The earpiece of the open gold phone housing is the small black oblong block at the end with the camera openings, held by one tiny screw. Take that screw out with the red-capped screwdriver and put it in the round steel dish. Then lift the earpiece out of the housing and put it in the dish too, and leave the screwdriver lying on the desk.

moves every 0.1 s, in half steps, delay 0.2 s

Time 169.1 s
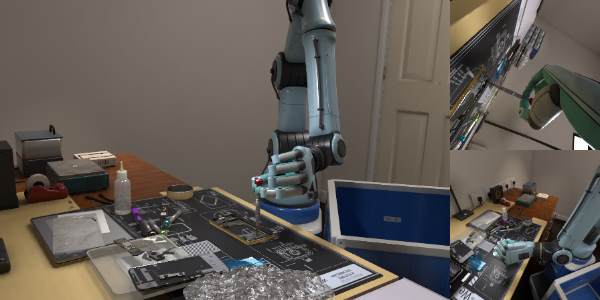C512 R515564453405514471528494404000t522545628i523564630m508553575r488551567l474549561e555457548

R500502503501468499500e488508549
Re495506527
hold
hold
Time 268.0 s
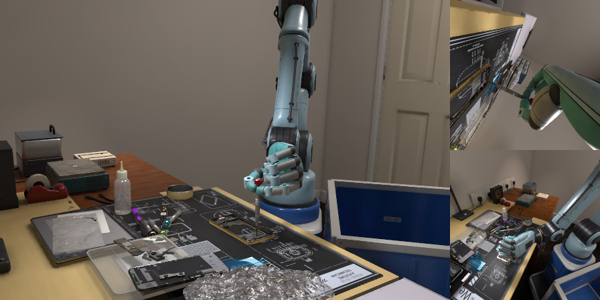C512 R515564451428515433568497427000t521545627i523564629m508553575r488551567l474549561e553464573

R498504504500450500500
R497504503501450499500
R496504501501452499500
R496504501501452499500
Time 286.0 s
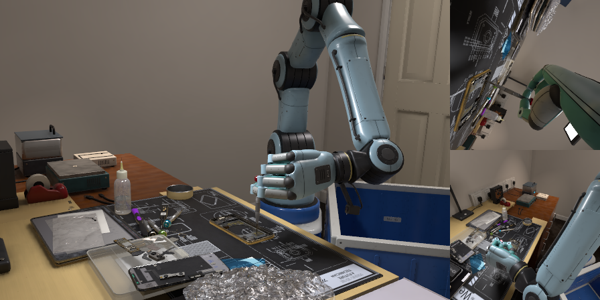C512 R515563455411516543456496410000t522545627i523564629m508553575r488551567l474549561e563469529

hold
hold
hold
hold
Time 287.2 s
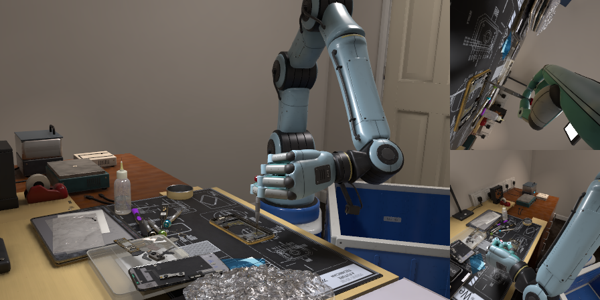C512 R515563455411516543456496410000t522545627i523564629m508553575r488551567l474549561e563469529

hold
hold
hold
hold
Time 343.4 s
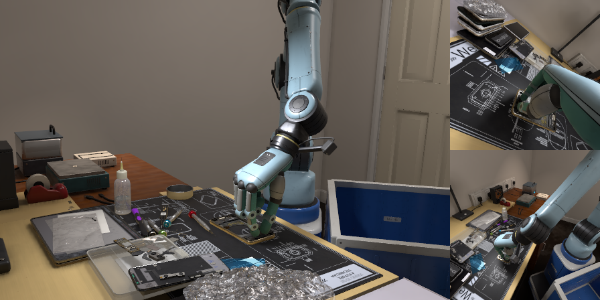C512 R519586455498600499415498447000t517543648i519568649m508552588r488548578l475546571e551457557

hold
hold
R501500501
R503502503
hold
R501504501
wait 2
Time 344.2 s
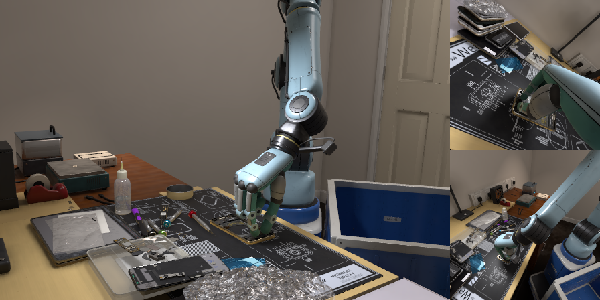C512 R519586456498600499415498447000t518543648i519568649m508552588r488548578l475546571e551457557

R500502500
hold
R500504500
hold
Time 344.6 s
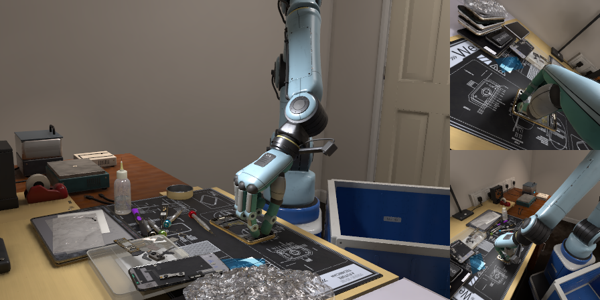C512 R519587456498600499415498447000t518543648i519568649m508552588r488548578l475546571e551457557

R500504500
R500500500
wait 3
Rt501500501
hold
Rt501498500i500501500
R499500501t501498500
hold
R499498501t500499500
hold
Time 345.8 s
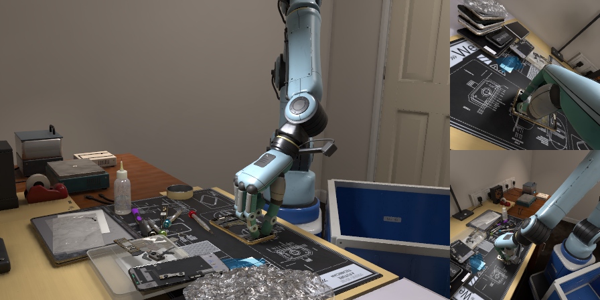C512 R519587456498600499415498447000t518542648i519569649m508552588r488548578l475546571e551457557

hold
hold
hold
hold
hold
R500502500
hold
R501504501
hold
R501504501
R500500500t499500500
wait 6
R500502500501500499500
R499502499503500497500
R499504499
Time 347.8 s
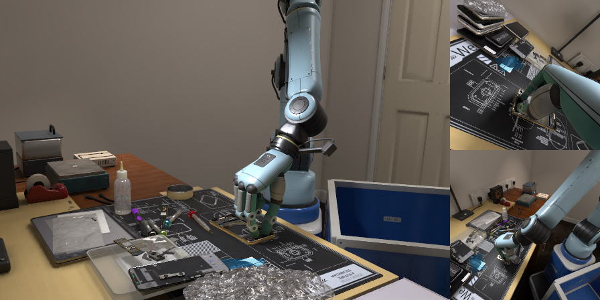C512 R519587456498600499415498447001t518542648i519569649m508552588r488548578l475546571e551457557

Rt500502500i500497500
R500502500t500505500i500495500
Rt500503500
Ri500498499
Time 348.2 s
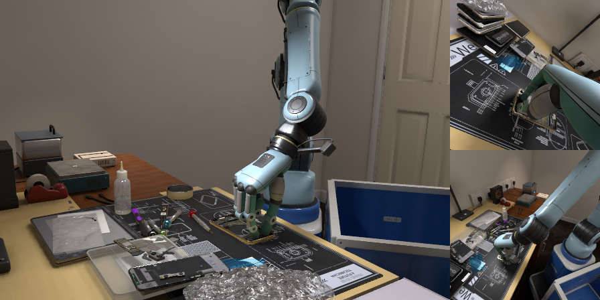C512 R519587456500600500415500447000t518542648i519568649m508552588r488548578l475546571e551457556

Rt501506498i501494498m500500498r500501498l500501498
Rm500500496r500500496l501500497
Ri501493498l501501497
Rt501506498m500500496r500500497l501501497
Rm500500496r500500497l500500497
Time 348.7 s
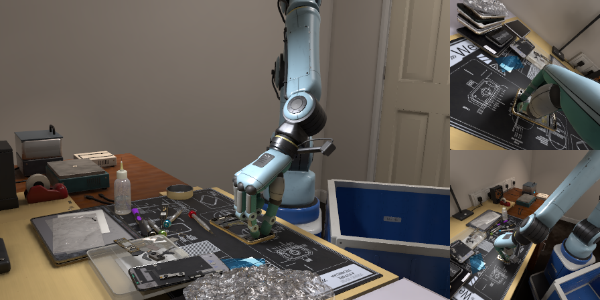C512 R519587456500600500415500447000t518543648i519567650m508552586r488548576l475547569e551456556

R500500500m500500496r500500497l500500497
Rm500500496r500501497l500500497
Rl500501498
Rt500505499i501495498r499501498
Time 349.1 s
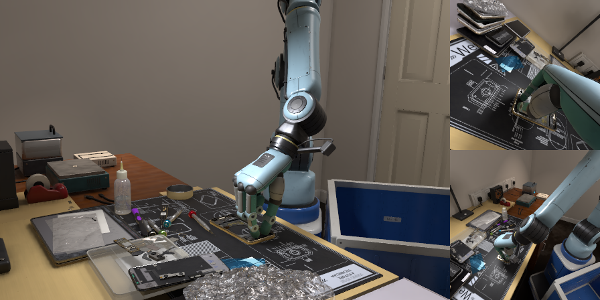C512 R519587456500600500415500447000t518544648i519567650m508552581r489548572l475547565e551456556

Rt500503499m500501499r499501499l500501499
hold
R500496500t500501500i500499500m500500502r500500501l501500501
R500492500t500497501i500503501m500501504r500499505l501498505
R500492503493498496500t500495501i499506501m500499508l500499504
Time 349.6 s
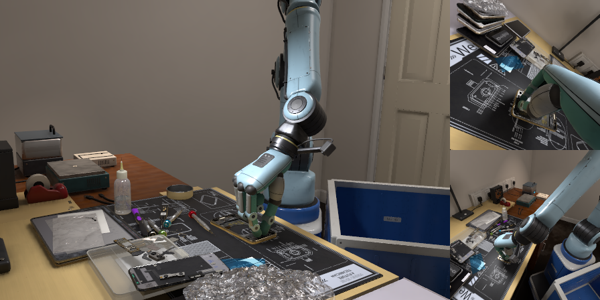C512 R519587456500600500415500447000t518548647i520562648m508553578r488549570l474549563e551456556

R501494507485494490500t500495501i499506501m500500505
R500496508478492485500i499504500r500500502l500500502
R500498508474492483500m500500502r500500502
R500502508475492485500r500500502l500500502
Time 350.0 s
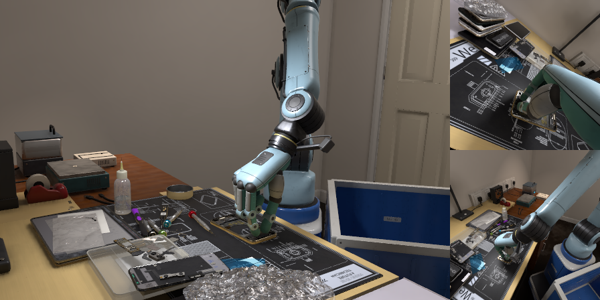C512 R519586456502600497416500446000t518543648i519568649m508552585r488548574l474547567e551456559

R501504507479494487500r500500503l501500502
R503502506488496492500m500499502
R503500503493498496500
Rl500499501
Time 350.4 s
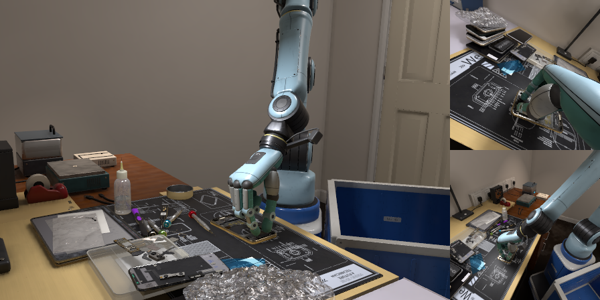C512 R520586457512598483419499442001t518542648i519569649m508553587r488548577l474547570e551458567

hold
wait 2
R499502501
R499504501
hold
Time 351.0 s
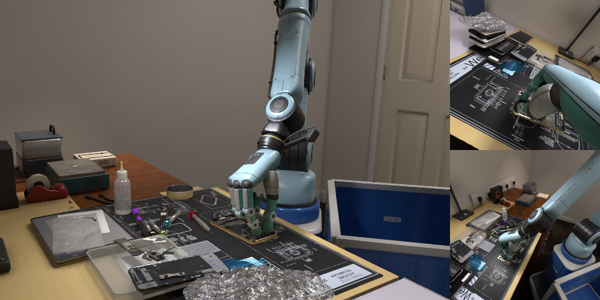C512 R520586457514597480419499441001t518542648i519569649m508552589r488548579l474546571e552459569

R500504500
hold
R500502500
R500502500
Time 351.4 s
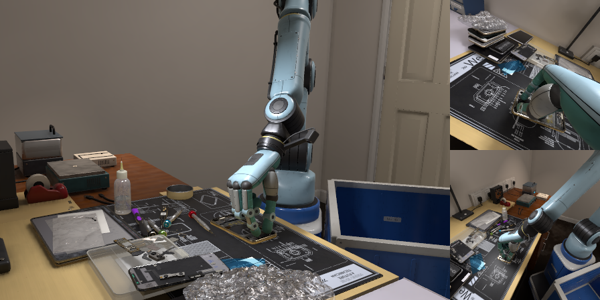C512 R520586457514597480419499441001t518542648i519569649m508552589r488548579l474546571e552459569

hold
R500504500
hold
hold
R500500500
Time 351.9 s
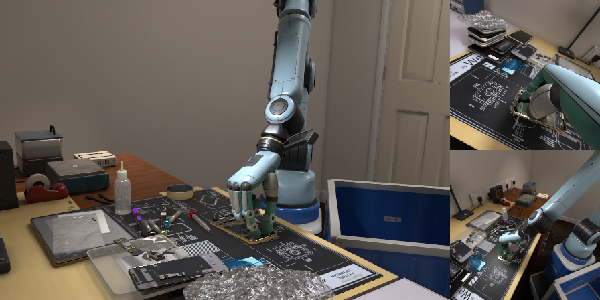C512 R520587457514597480419499441001t518542648i519569649m508552589r488548579l474546571e552459568

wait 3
Rt499500499
hold
Rt499500500
hold
R500502500t500501500i500499500
Rt500504500i500496500
Rt501500500
Ri501495500
Rt501504499i501497499
Rt501508498i501494498m500500497r500500497l501501497
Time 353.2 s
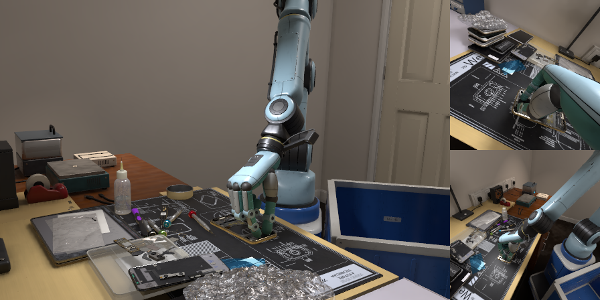C512 R520587457514597480419499441000t517542648i519568650m508552589r488548579l474546571e552459568

Rm500500496r500500496
Rm500500496l501501497
Ri501494498m500500496r500500497l501500497
Rm500500496r500500497l500500497
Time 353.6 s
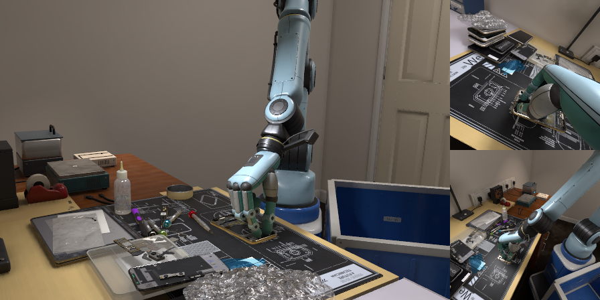C512 R520587457514597480419499441000t518542648i519567650m508552585r488548575l475547568e552459568

Rm500500496r500500497l500500497
Rm500500496r500501497l500501498
Rm500501497l500501498
Rr500501498
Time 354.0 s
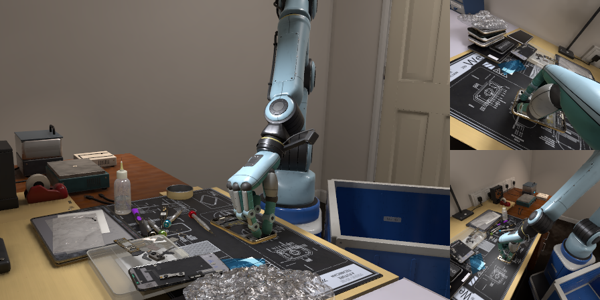C512 R520587457514597480419499441000t518542648i519567650m508552580r488548572l475547565e552459568

Rr499501498
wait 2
R501500501498500504500r500501500
R503500503494500508500
R504500504491500511500
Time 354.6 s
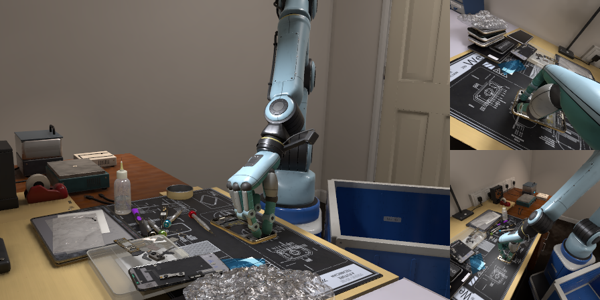C512 R520587457514597480419499441000t518542648i519567650m508553578r488549569l474548563e552459568

R503500503491500511500
hold
hold
R501500499499500501500
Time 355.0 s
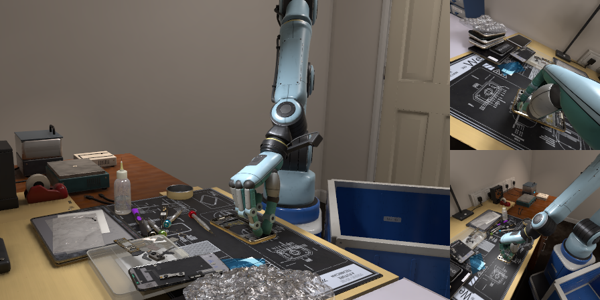C512 R520587457508597476419492442000t518546647i520563648m508553578r488550569l474548563e553463573

hold
R500498500t499499501i499501501m499499510r500498509l501498508
Rt500496501i500499501
Ri500498501m500500508
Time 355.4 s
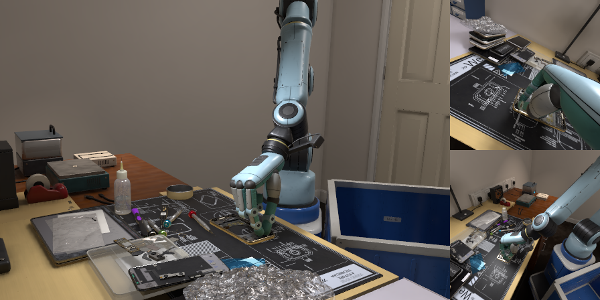C512 R520587457507597475419491442000t518547647i520563648m508553578r488550570l474548563e553465574

Rt500502500i500498499m500500502l500500501
Rt500507499i501495498m500500497r500500497l500501497
Rt500510498i501493497l501500497
R500496500t501511496i502491496m500500496r500500496l501501497
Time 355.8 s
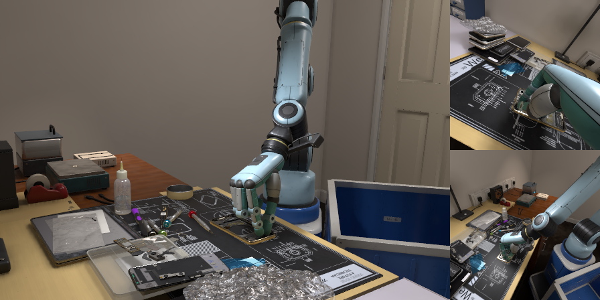C512 R520587457507597475419490442000t518546648i520562649m507552588r488548578l474546571e553465574

R500492500t501506498i501494498
R497490500506504497500t500503499i500497499m500500499r500500499
R494492500513508493500t500497500i500503500m500500503r500500502l500500502
R492500500519510491500t500494500i500507500m500500503r500499503l500499503
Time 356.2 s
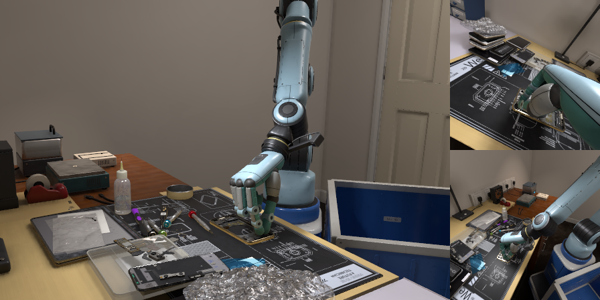C512 R520586457507597475419491442000t518548647i520562649m507552583r488548574l475547567e553464574

R492504500520510492500i499506501m500500503r500499503l500499503
R494504500514506495500i499504501m500500502r500500503
R497502500m500500502l500500501
Rt500500501
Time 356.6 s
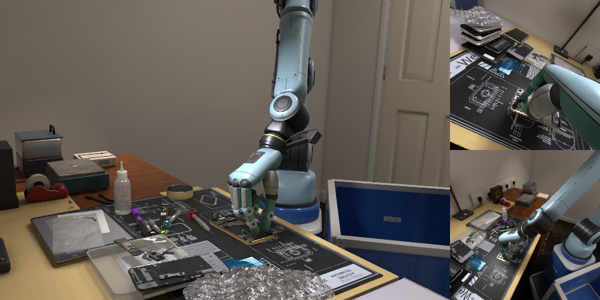C512 R519586458510598484416500446000t518543647i519568650m507552587r488547577l474546570e552458567

hold
hold
hold
hold
R499500499500502500500
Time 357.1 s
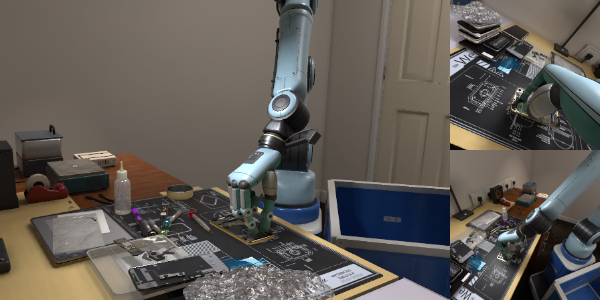C512 R519586458511598486416502446000t518543648i519569650m507552589r488548579l474546571e551456565

R497502497500504500500
R496504496501506499500
hold
R499502499
R500502500
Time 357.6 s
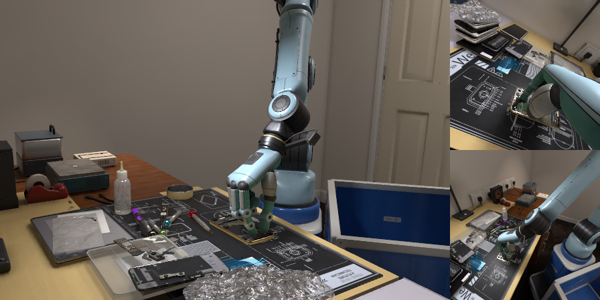C512 R518586457511598486414502448000t518543648i519569650m507552589r488548579l474546571e551457564

hold
hold
R501500499
hold
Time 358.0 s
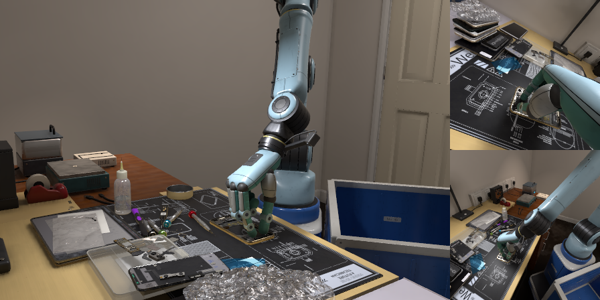C512 R518587457511598486414502449000t518543648i519569650m507552589r488548579l474546571e551457563

hold
R501502499
hold
Rt500501500
R500500500
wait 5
Rt501500499
R500502500501500499500
Rt500504500i500497500
Ri500495500
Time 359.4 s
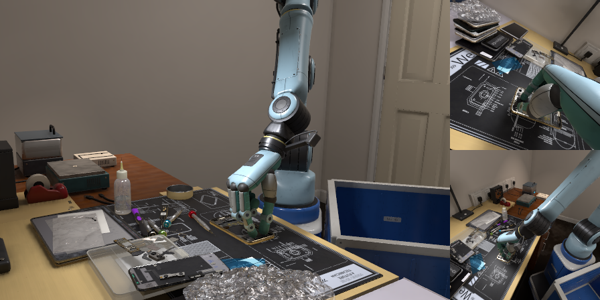C512 R518587457511598486414502449000t518544648i519569650m507552589r488548579l474546571e551457563

Ri501494500
Rt500502499i501497499
R500502500t500506498i501493497m500500498r500500498l501500499
Ri501493497m500500496r500500496l501501497
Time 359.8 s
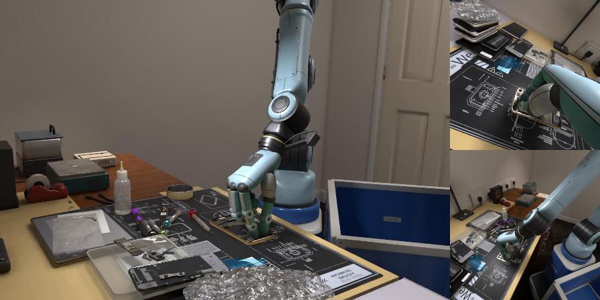C512 R518587457511598487414503449000t518545649i519566651m507552589r488548579l474546571e551456562

R500502500t500507498
Rm500500496r500500496l501500497
R500504500m500500496r500500497l500500497
Rm500500496r500500497
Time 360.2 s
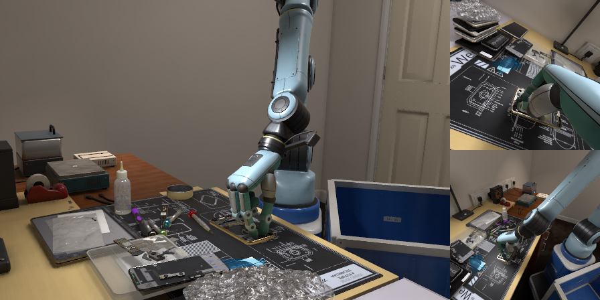C512 R518587457512598487414503449000t518545648i519567650m507552585r488548575l475547568e551456562

R500502500m500500496r500501497l500501497
hold
hold
Rm500501499r500502499l500501499
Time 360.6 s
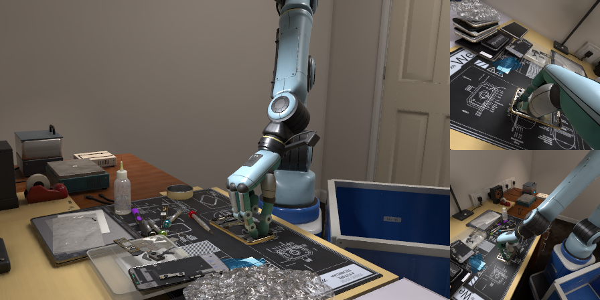C512 R518587457512598487414503449000t518544648i519566650m507552580r488548571l474548564e551456562

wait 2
R500498500
hold
R500496500
R500494500
R500492500
R500492500
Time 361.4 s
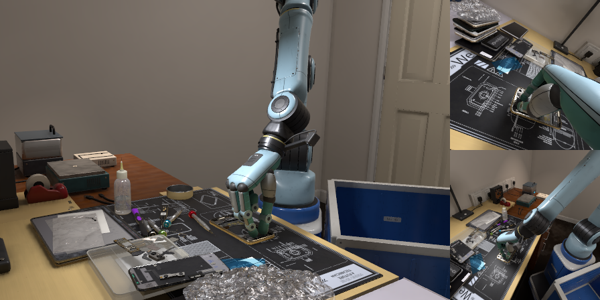C512 R518587457512598487414503449000t518544648i519566650m507553578r489550569l474549563e551456562

R500490500
R500488500
hold
hold
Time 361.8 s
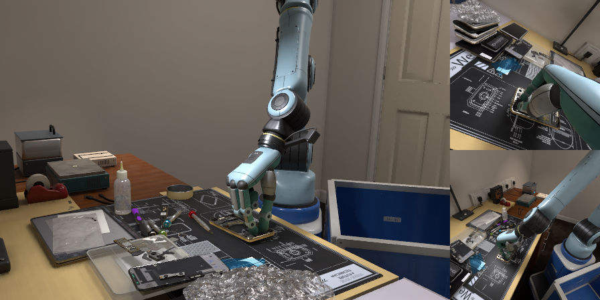C512 R518585457512598487414503449000t518544648i519566650m507553578r488550569l474549563e551456563

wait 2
R501502501
R501506501
R500510500
R500510500
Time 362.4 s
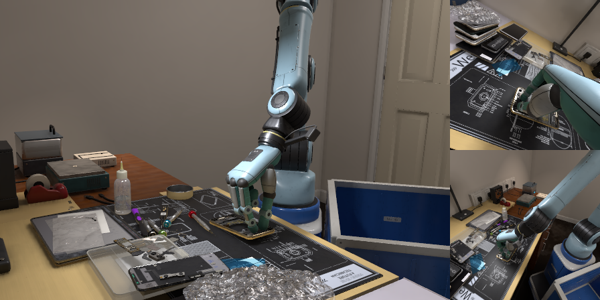C512 R518584457512598487414503449000t518544648i519566650m507553578r489550569l474549563e551455563

R500508500
R500504500
R500504500
hold
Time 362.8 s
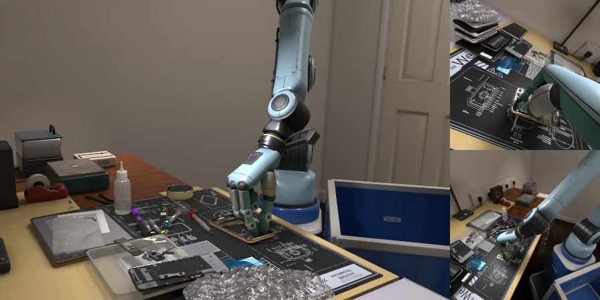C512 R518586457512598487414503449000t518544648i519566650m507553578r489550569l474549563e551456563

R500504500
hold
R500502500
R500502500
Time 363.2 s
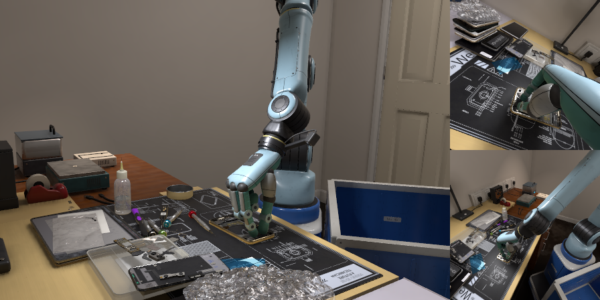C512 R518587457512598487414503449000t518544648i519566650m507553578r489550569l474549563e551456562

hold
R500504500
hold
R500500500
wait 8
R501500501499500501500
R503500500497500506500
R504500502496500507500
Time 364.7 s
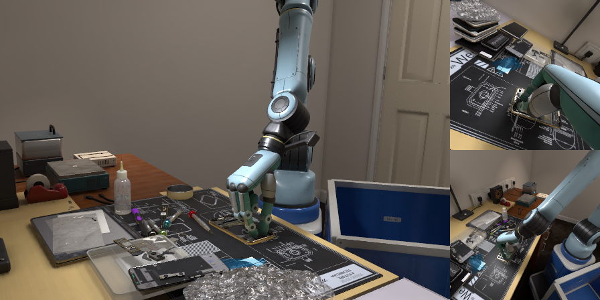C512 R518587457512598487414503449000t518544648i519566650m507553578r489550569l474549563e551456562

R504500502494500508500
R503500503494500508500
R501500501494500508500
R503500503494500508500
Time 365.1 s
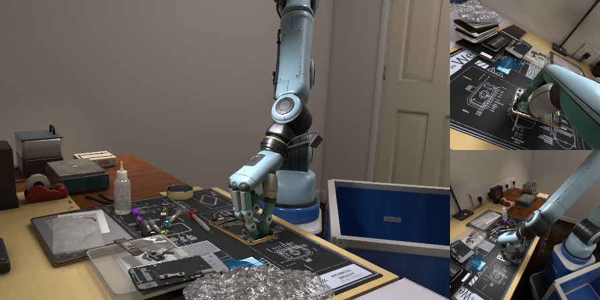C512 R518587457508598485414499449000t518545648i519567650m507553578r489550569l474549563e551458564

R501500501494500508500
hold
hold
R500500500499500501500i501496499
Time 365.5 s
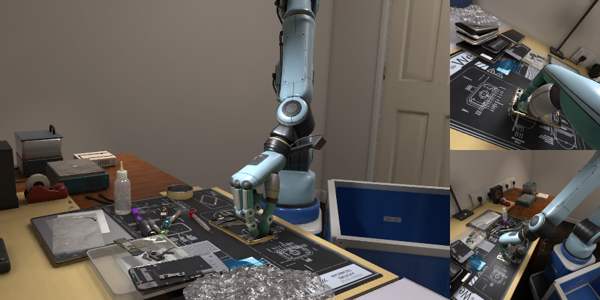C512 R519587457503598481414493449000t518545648i519567650m507553578r489550569l474549563e552460566

hold
hold
R500496500t500504499
R500492500t501507498i501493498m500499500l501500501
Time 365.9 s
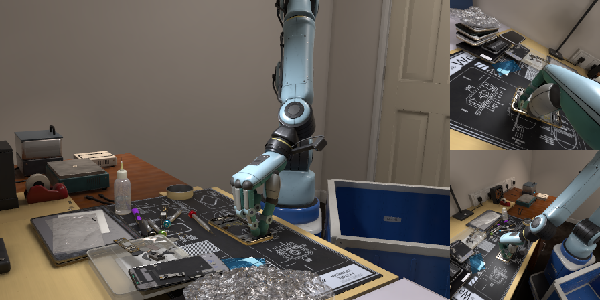C512 R519587457502598480414492449000t518548647i520562649m507553578r489550569l474549563e552460567

R499492499503500494500t500504498i500496498m500499502r499499502l501499502
R494494497507502490500t500499500i499502500m500500502r500498505l501498504
R492498494509502486500t500496501i499506501m500498506r500500505l500499503
R490500495509502486500t500496501i499506501m500497506r500500504l501498504
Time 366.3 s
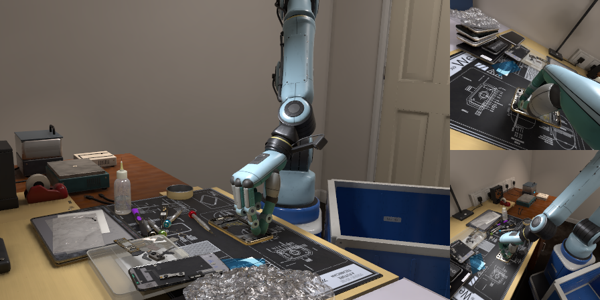C512 R519586457503598481414492449000t518548647i520562649m507552579r488550570l475549564e552460567

R494502497m500498505
R497500497503500494500m500500503r500500502l500500502
Rm500501502r500500502l500500502
R500500500m500501501
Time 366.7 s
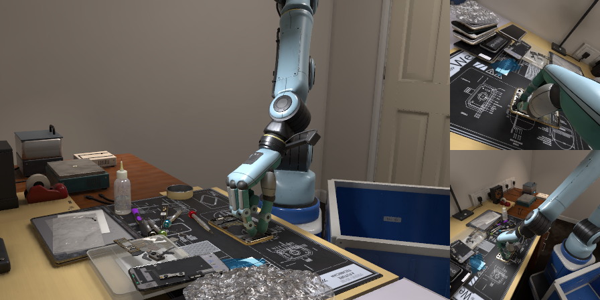C512 R517586457510598485414501450000t518544648i519568649m508550586r488549576l475546569e551456563

Rm500501501r500499501l500500501
Rm500501501r500499501
hold
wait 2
R500502500
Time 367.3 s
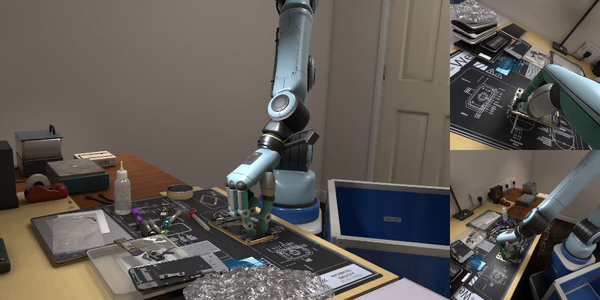C512 R517586457511598486414502450000t518544648i519569650m508552589r488548579l474546571e551456562

hold
R500504500
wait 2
R500502500
hold
